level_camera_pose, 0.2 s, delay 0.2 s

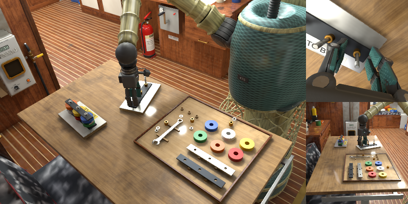R -153 751 927, 0 100 0, -15 0 -99, 52. Camera 1653, -6 64 76, 100 9 0
R462688482500600500485500401052

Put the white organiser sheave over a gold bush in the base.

R462687482500600500485500401064
